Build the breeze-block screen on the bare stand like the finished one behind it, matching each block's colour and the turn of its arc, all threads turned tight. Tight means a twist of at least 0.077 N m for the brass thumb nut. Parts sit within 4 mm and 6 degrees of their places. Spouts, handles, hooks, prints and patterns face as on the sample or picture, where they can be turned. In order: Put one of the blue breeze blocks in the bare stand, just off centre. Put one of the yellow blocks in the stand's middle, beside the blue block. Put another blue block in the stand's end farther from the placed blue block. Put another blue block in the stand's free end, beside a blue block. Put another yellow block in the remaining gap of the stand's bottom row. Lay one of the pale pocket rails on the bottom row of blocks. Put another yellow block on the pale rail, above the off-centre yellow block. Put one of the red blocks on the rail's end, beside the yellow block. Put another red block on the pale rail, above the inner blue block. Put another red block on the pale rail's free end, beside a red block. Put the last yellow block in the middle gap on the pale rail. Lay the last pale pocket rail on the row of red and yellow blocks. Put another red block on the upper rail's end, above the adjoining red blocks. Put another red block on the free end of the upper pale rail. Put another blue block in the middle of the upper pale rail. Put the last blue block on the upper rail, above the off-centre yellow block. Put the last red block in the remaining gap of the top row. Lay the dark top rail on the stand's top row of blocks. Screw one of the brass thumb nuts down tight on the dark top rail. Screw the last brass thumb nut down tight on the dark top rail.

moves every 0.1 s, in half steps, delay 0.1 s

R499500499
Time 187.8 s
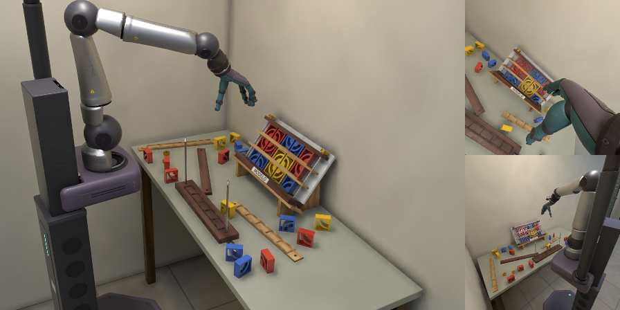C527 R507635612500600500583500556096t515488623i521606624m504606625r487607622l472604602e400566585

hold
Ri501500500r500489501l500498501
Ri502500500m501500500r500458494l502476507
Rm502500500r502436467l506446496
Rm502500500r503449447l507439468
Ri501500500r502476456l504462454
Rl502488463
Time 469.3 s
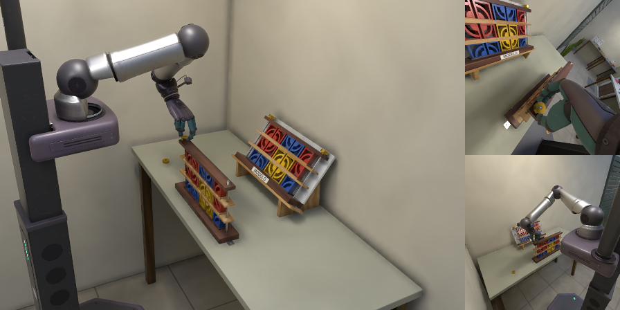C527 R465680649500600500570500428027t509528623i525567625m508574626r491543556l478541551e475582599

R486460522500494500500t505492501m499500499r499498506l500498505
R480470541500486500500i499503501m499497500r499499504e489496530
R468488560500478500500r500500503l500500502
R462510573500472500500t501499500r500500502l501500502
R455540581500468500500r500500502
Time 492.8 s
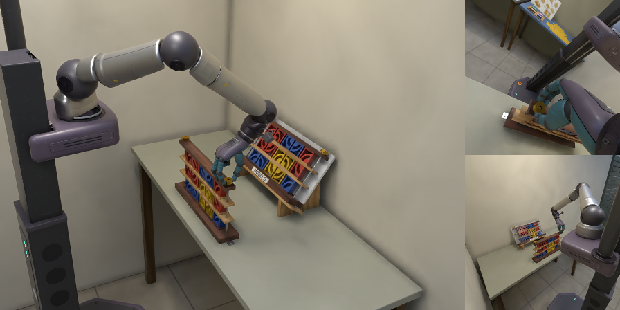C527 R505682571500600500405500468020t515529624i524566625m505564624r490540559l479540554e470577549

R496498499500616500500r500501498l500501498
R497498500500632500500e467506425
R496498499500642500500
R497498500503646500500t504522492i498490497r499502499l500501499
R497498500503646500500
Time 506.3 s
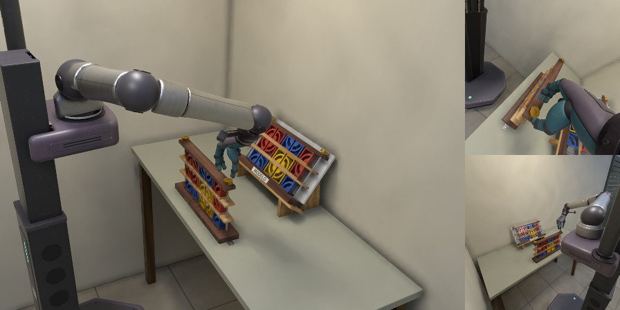C527 R504672570500600500441500581041t515519624i524575625m506575625r490539565l478540558e450591513

R428432463
R430442465
R444458472
R465474482
R483488493
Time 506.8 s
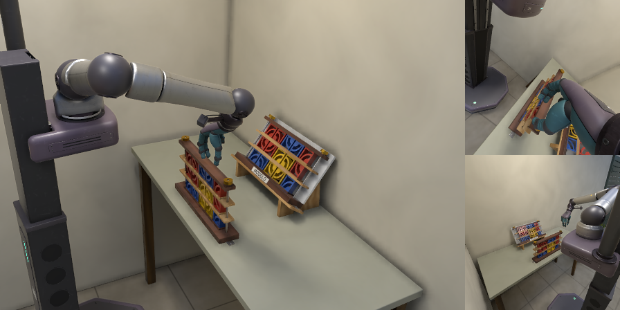C527 R491659563500600500441500581041t515519624i524575625m506575625r490540566l479539560e436581506

hold
hold
hold
hold
hold
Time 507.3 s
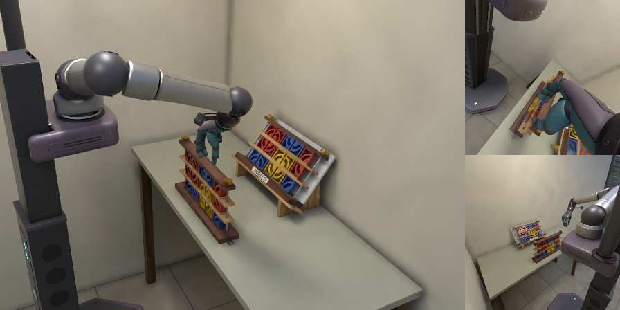C527 R490658563500600500441500581041t515519624i524575625m506575625r490540566l479539560e434579506

hold
hold
hold
hold
hold
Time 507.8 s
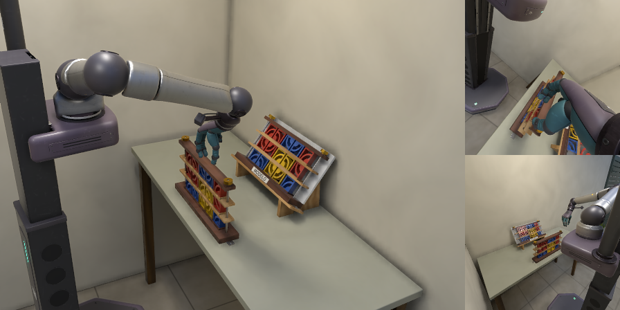C527 R490658563500600500441500581041t515519624i524575625m506575625r490540566l479539560e434579506

done
